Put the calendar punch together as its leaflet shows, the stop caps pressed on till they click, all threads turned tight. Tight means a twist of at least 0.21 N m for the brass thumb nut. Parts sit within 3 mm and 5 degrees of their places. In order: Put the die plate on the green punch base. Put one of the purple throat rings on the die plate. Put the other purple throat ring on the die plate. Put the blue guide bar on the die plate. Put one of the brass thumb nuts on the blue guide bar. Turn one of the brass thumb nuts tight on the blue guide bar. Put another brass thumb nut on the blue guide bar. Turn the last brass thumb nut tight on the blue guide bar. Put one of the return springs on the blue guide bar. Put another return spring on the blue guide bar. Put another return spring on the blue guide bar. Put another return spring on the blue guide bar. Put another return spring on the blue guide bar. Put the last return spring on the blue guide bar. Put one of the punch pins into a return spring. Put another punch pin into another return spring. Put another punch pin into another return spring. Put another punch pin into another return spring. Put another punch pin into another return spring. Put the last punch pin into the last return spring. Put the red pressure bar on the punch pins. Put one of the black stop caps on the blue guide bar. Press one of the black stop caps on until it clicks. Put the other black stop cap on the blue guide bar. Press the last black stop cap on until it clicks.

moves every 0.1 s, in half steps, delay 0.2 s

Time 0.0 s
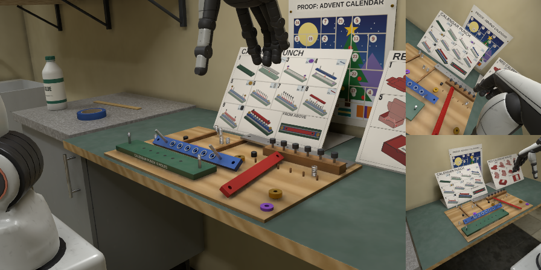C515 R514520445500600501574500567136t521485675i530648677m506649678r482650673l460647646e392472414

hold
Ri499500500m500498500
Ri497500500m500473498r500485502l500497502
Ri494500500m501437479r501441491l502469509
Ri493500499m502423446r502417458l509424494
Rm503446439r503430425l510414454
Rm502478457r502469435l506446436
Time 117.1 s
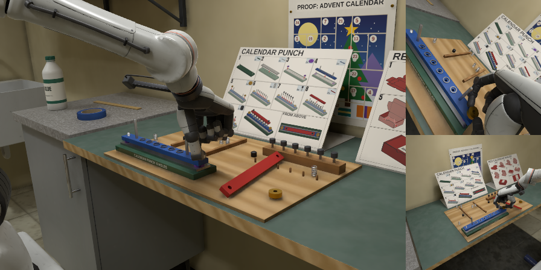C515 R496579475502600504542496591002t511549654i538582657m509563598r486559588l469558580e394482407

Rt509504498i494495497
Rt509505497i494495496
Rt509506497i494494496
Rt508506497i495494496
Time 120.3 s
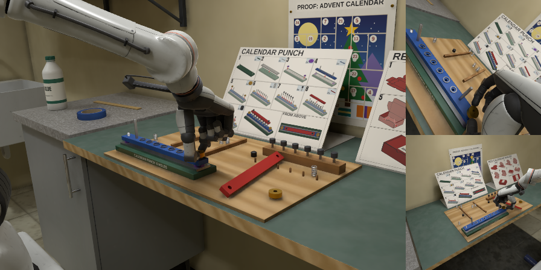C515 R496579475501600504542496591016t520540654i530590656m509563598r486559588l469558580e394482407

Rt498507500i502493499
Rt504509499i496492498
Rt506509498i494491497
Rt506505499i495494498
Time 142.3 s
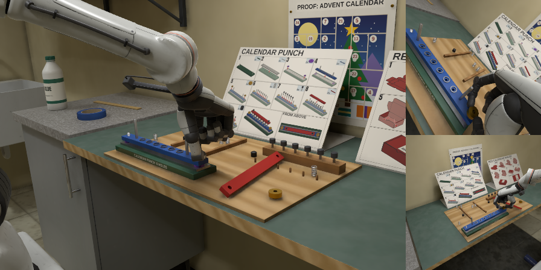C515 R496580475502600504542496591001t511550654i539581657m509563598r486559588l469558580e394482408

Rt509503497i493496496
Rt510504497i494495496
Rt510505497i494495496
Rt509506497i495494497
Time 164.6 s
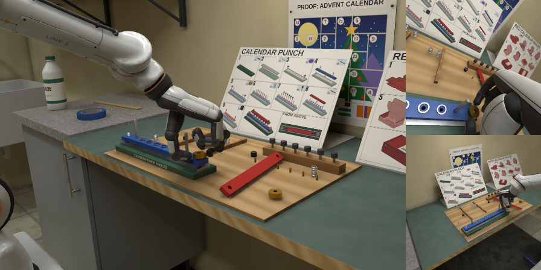C515 R495580475503600501594496534019t524538655i524595656m509562605r486557594l470555585e385483400

R502500499500468500500
R500498500503468501500
R499498498503468501500
R502500499502468499500
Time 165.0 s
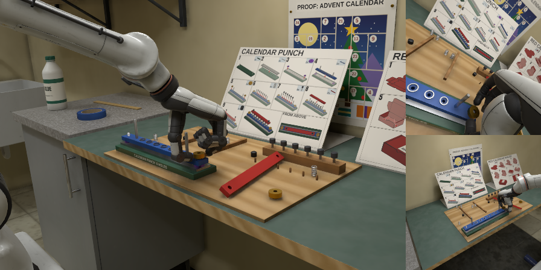C515 R495580475503600501584496554019t524538655i524595656m509562605r486557594l470555585e385483401

R502500499500466500500
R500500500501466502500
R500498500501466502500
R500500500501466502500
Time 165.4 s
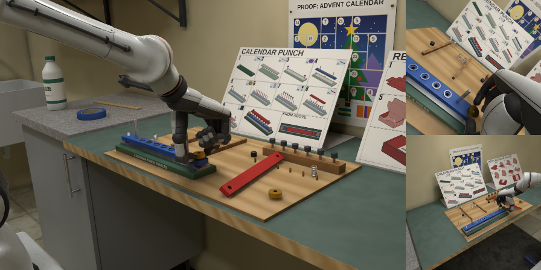C515 R495580475503600502568496574019t524538655i524595656m509562605r486557594l470555585e387482403

R502500499503466501500
R503498501503470501500
R500498500500484500500
R500500500500496500500
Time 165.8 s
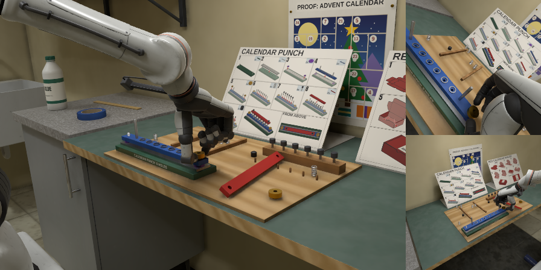C515 R496580475502600504545496589019t524538655i524595656m509562605r486557594l470555585e394482407

hold
hold
Rt500504500i500496500
Rt500505500i500495500
hold
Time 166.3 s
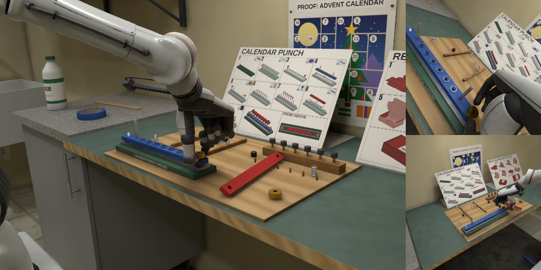C515 R496580475502600504543496590019t524538655i524595656m509562605r486557594l470555585e394482407

Rt500498500i501495500
Ri501495500
Ri501495500
Ri500495500
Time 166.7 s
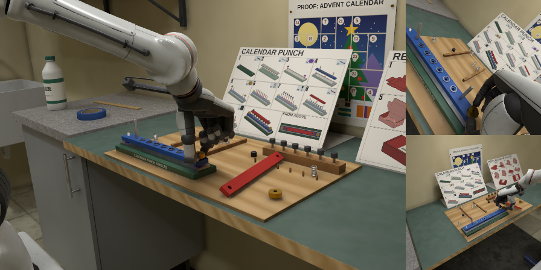C515 R496580475502600504543496590013t524541655i525590657m509562605r486557594l470555585e394482407

Rt500505498i500497498m500500499r500500499l500500499
Rt501512496i501491495m500500496r499501496l500501497
Rt502519493i503485491m500499495r500500496l501500496
Rt503521492i504481490m500500495r500500496l501501496
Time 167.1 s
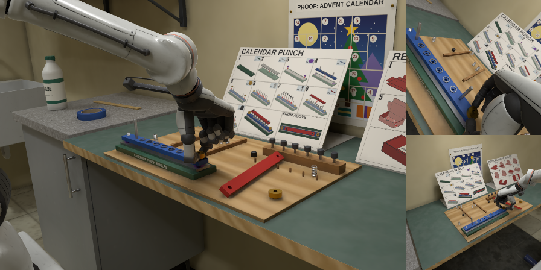C515 R496580475502600504543496590011t524542654i525586656m509562604r486557592l470555584e394482408

Rt502519492m500500495r500500496l501501496
Rt502520492i504480490m500500496r500500496l501501496
Rm500500496r500501496
Rm500500496r500501496l500501497
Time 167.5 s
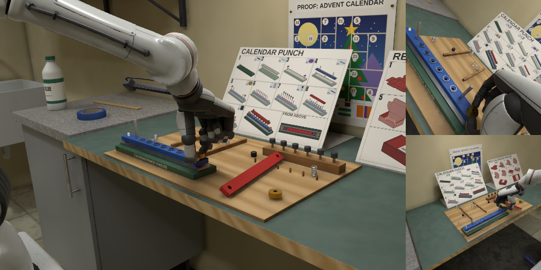C515 R496580475502600504543496590008t525544654i527586656m509562597r486557587l470557578e394482407

R496498499500502500500m500500496r499501496l500501497
R496498499500512500500m500500496r499501496l500501497
R496498499500520500500
R496498499500524500500m500501497r500502498l500501498
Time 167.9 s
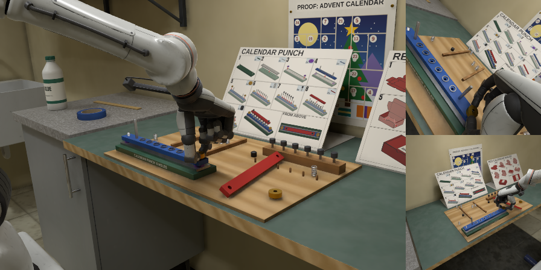C515 R496580475502600504547496588008t525544654i528586656m509562592r486558582l470558574e393482407

R497498499500526500500
R497498499500526500500t504520491m500502498r500502499
R497498499499526498500
R497498499499526498500
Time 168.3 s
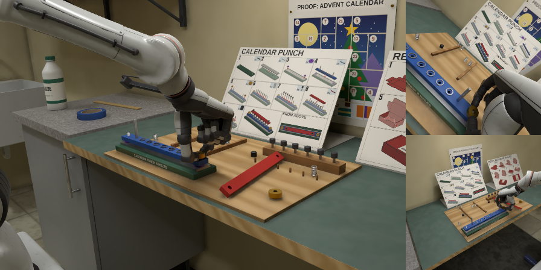C515 R496580475502600504562496579008t522545654i528585656m509563589r486560580l469559573e390482406

R497498499499526498500
R499498498500526500500
R499498498498526501500
R499498498497526499500t508519492r499501499
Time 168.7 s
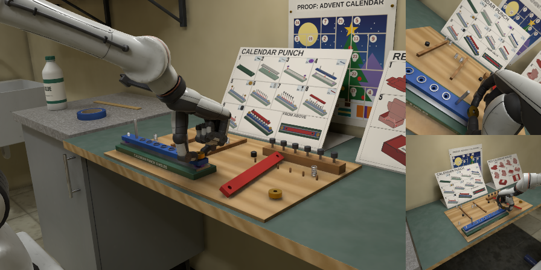C515 R495580475502600504578496563008t521545653i528585656m509564589r486560580l469559573e386483403

R497498497499526498500
R497498497500526500500
R499498498500526500500
R499498496500520500500
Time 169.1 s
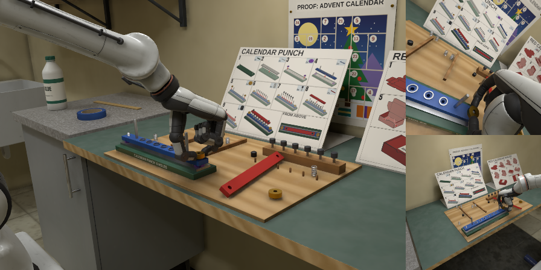C515 R495580475503600503587496549008t520546654i528585656m509564589r485561579l469559572e385483401

R499498496500512500500t511519492
R499498496500510500500
R499498498500500500500
hold
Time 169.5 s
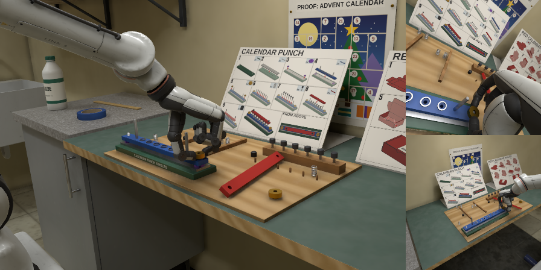C515 R495580475503600502592496538008t519545654i529585656m509564589r485561579l469559572e385483400

Rt512520491
hold
hold
Rt510518492i500482490
Rt506508497i500492496
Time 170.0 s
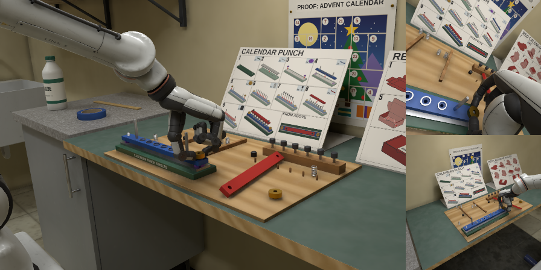C515 R495580475503600502591496541008t519545654i529585656m509564589r485561579l469559572e385483400

Rt500499500i501500500
Ri502500500
Rt499499500i501501500
Rt500498500i500501500
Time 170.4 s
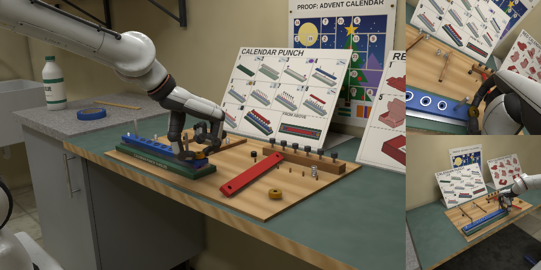C515 R495580475503600502591496540010t520544654i528586657m509564589r485561579l469559572e385483400

Rt500496500i500503500
Rt502492500i498509499m500498507r500498506l501497504
Rt503495500i497510499m500497510r500498505l501497508
Rt503498501i496505500m500498511r500497510l500499506
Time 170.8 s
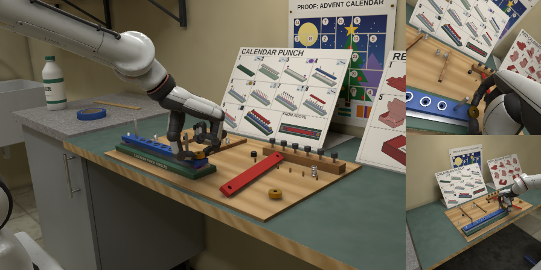C515 R495580475503600502592496540015t519541654i528589657m509564589r485561580l469559573e385483400

R500500500t503501500m500500509l500499503
Rt502501500m500501506r500501505l501500502
Rm500501504r500500503l501500502
Ri500499500r500500503l501500502
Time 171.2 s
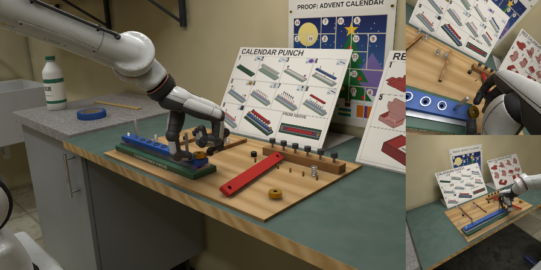C515 R495580475503600502592496540020t523537654i524596656m509561602r486557590l469556580e385483400

Rl500500502
Rt500499501i500501500l500500502
R508484493500496500500t500499500r500500501l501500502
R518464483500492500500
R528464471500486500500l501499501
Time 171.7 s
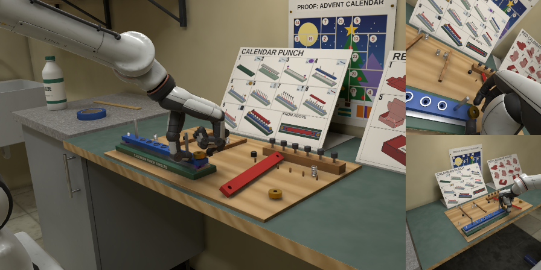C515 R495580475503600502592496540021t524537655i524596657m509562605r486557593l469556583e384483400

R536486464500480500500
R543498460500478500500
R543502460500476500500
R541504460500474500500
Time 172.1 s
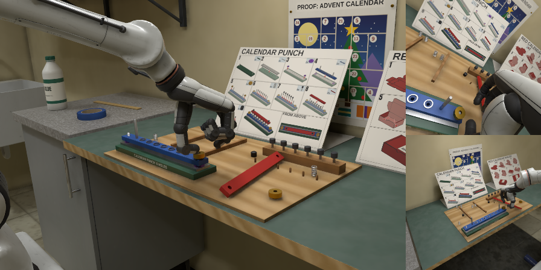C515 R501575469503600503587496549022t524537654i524597657m509562605r486557594l470555584e384483402

R541508460500472500500
R544510457500470500500
R550512453501466497500
R553512450501462497500
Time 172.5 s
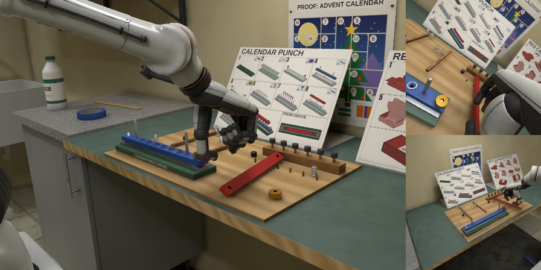C515 R510576461502600503576496565022t524537654i524597657m509562605r486557594l470555584e392482407

R553512450500462500500
R560516446498464501500
R563520442500464500500
R553524450500470500500
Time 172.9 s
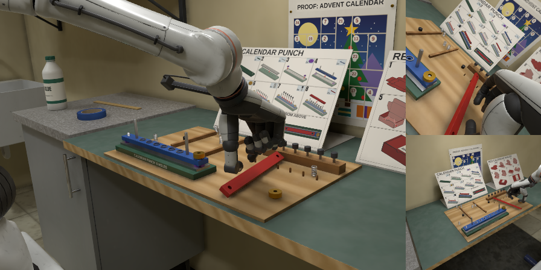C515 R523579449502600504552495585022t524537654i524597657m509562605r486557594l470555584e415484409

R539530461499480498500
R520522478499490498500
R506506492
hold
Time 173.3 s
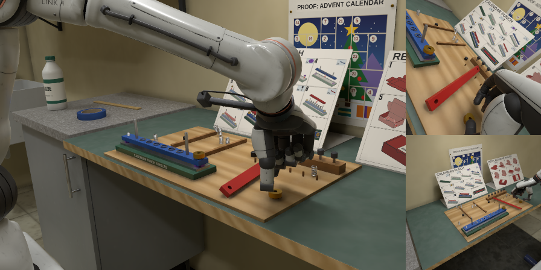C515 R534585439501600505534495594022t524537654i524597657m509562605r486557594l470555584e430488407

hold
R498500501
hold
hold
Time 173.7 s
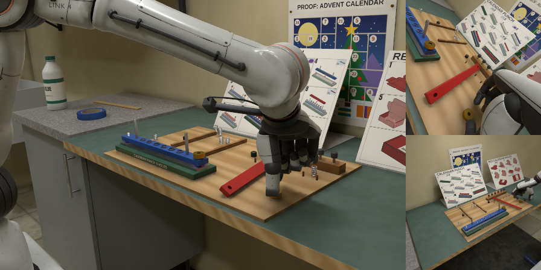C515 R535585439502600505534495594022t524537654i524597657m509562605r486557594l470555584e430488407

hold
R498498501
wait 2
R499510503
R499520504
R499524503
R498518501500500500500
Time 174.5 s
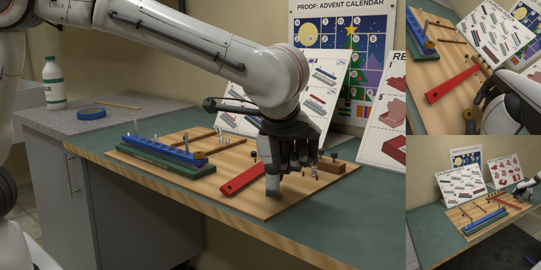C515 R535586439502600505534495594022t524537654i524597657m509562605r486557594l470555584e430488407

R497510499
hold
hold
hold
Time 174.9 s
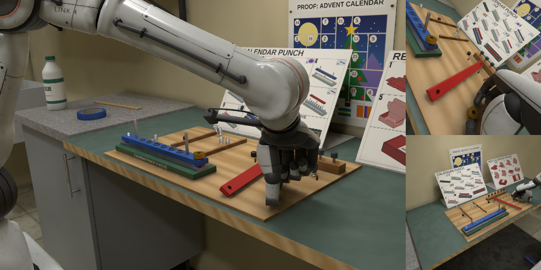C515 R535590440501600504534495594022t524537654i524597657m509562605r486557594l470555584e432489407

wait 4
Rt501505500i500495500
hold
Ri500495500
Ri501495500
Rt500501500i501495500
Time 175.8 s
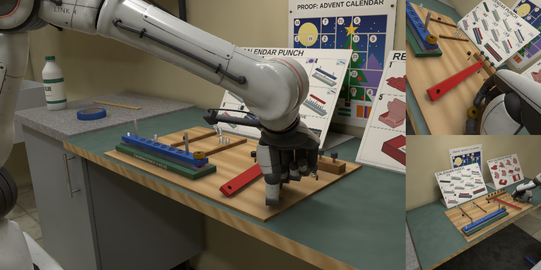C515 R535590440501600504534495594015t525541654i524593657m509562605r486557594l470555584e432489407

Rt500502500i501495500
Rt500503500i500495500
Rt500499500i500499499
Rt500502499i500497498m500500499r500500499l500500499
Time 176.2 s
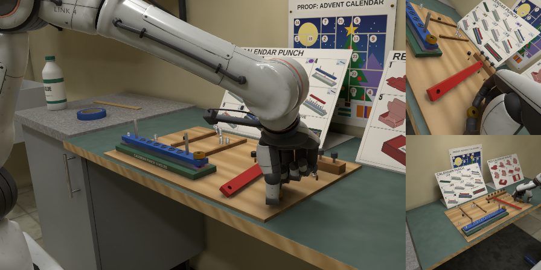C515 R535590440501600504534495594011t525542654i525587657m509562605r486557594l470555584e432489407

Rt500506498i501494497m500500495r500500496l501501497
Rt501509497i502492497l501501496
Ri501493497m500500495r500500496l501501496
Rt501509497i501492497m500500496r500500496l501501496
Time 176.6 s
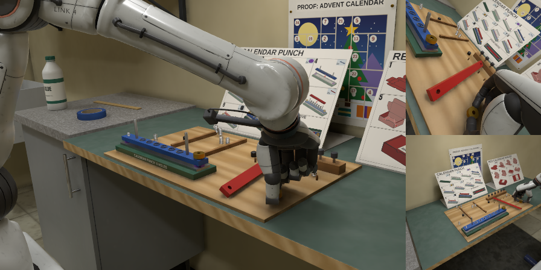C515 R535590440501600504534495594010t524543654i525586656m509562602r486557592l470556582e432489407

Rm500500496r500500496
Rm500500496r500501496l500501497
Rm500500496r500501496l500501497
Rt501509497m500500496r500501496l500501497
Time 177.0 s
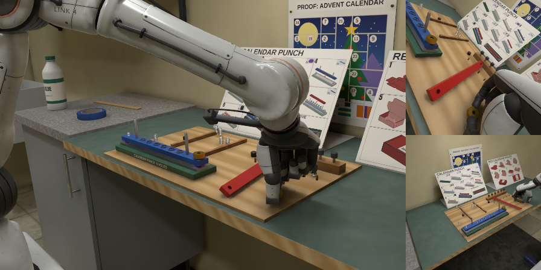C515 R535590440501600504534495594009t524544654i525585656m509562596r486557587l470557578e432489407

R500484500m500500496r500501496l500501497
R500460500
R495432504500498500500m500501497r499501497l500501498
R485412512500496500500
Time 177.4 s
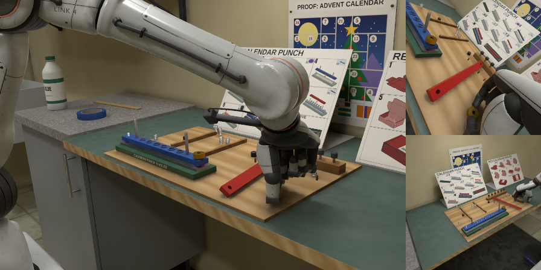C515 R535589440501600505534495594009t524544654i525585656m509562592r486558582l470558574e432489407

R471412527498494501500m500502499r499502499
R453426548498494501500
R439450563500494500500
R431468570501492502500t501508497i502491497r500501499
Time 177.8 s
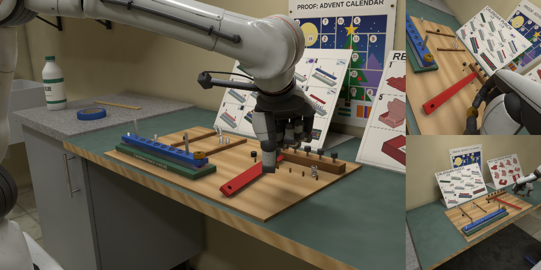C515 R532572442502600504531495595009t524544654i525585656m509564589r486559580l469559572e425486408

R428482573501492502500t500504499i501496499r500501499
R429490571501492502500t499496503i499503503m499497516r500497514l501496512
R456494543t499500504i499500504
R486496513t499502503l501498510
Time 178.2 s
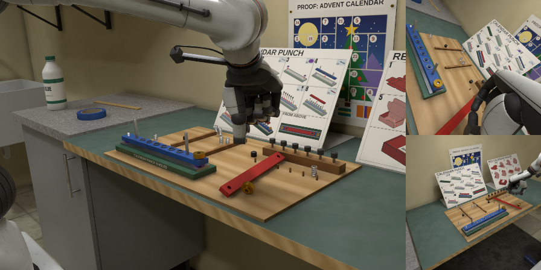C515 R518564457501600504526496596000t525553651i527576653m509564589r486561580l469559572e412483410

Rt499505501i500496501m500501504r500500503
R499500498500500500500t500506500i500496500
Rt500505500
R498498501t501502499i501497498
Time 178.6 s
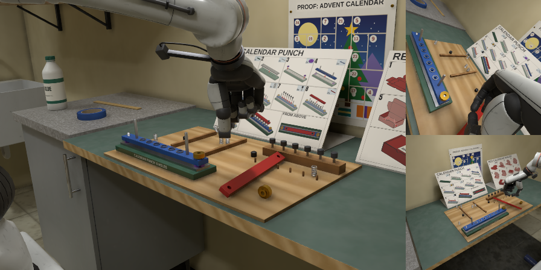C515 R512564463501600504524496597000t524555655i526577657m509561604r486557594l470556584e408482410

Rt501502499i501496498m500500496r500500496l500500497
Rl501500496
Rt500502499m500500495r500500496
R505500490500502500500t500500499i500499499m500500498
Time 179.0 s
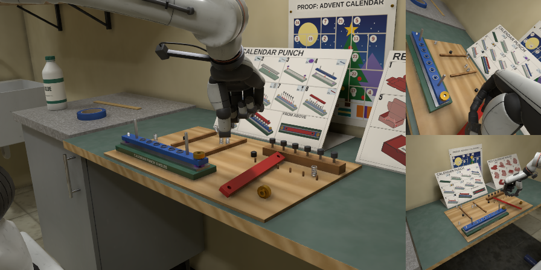C515 R512563463501600503524496597000t525557655i527575657m509562604r486557593l470556584e408482410

R514502474500508500500t500492501i499509499m500500501r500500501l500500501
R524510458500518500500t499483502i497518500m500500503r500500503l500500503
R530526447500526500500t499481501i497519500m500500503
R531536443502532499500i498513500m500500503r500500503l500500503
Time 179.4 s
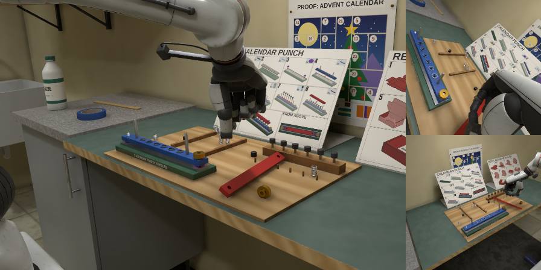C515 R514564459501600503529497596000t525553655i526579656m509562601r486557590l470556581e408482410

R531538443502534499500t500495499m500500503
R530536445499532498500
R532542445497534499500t500500499
R527542450499528498500
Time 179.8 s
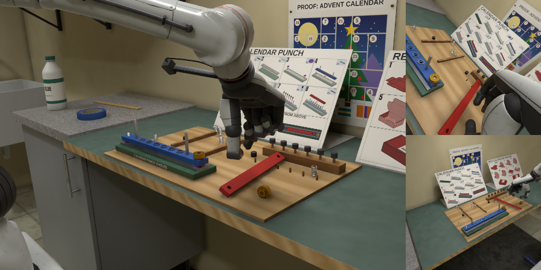C515 R520571449501600505548496588020t524537655i524596656m509562605r486557594l470556585e409482409

R520542461499520498500
R511530477499512498500
R504514492
hold
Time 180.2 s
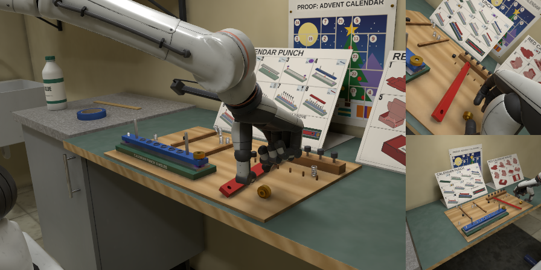C515 R527581438501600504566496575021t524537655i524596656m509562606r486557594l470556585e411483408

hold
R500506500497492499500
R500516500499486498500
R500520500500488500500
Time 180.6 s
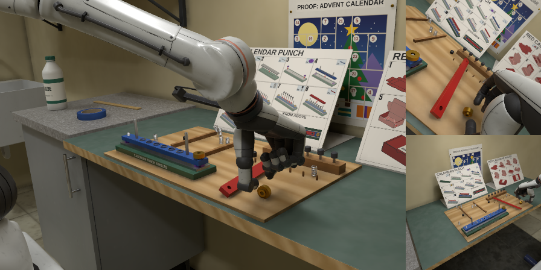C515 R527582437502600504566496575021t524537654i524596656m509562606r486557594l470556585e412483408

R499518498500492500500
R497514497
R494508494
R492502490
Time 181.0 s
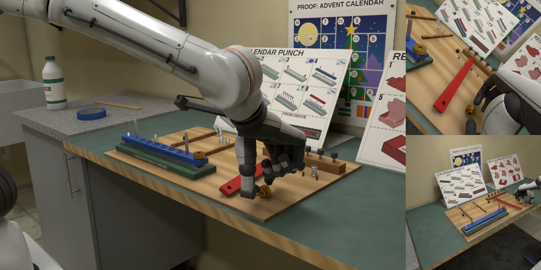C515 R527586437502600503560496580021t524537654i524596656m509562606r486557594l470556585e415484408

R492500490
R493500492
R494500494
R493498492
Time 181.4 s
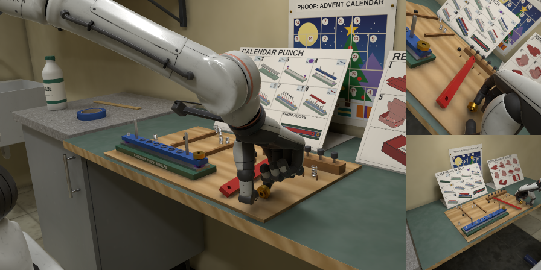C515 R526587435503600504559496580021t524537654i524596656m509562606r486557594l470556585e414483408

R493498492
R493498492
R494500494
R496500495
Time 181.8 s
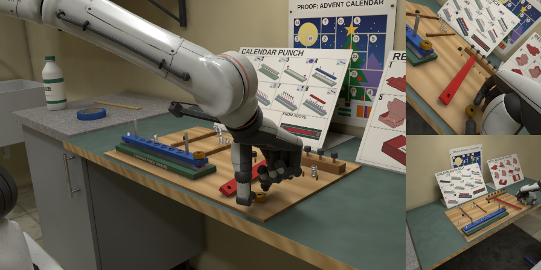C515 R525587434503600504559495580021t524537654i524596656m509562606r486557594l470556585e413483407

hold
hold
R498498501
hold
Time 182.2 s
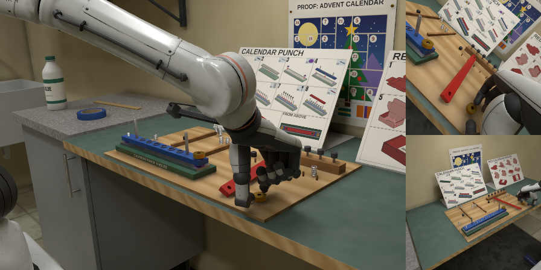C515 R524587433503600504559496580021t524537654i524596656m509562606r486557594l470556585e413483407

R502498506
R506498511
R506498513
R506500511
R505504509
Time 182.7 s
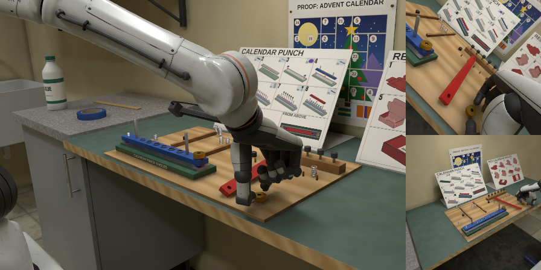C515 R525587435502600503559496580021t524537654i524596656m509562606r486557594l470556585e414483408

R504508505
R501510502
R498512501
hold
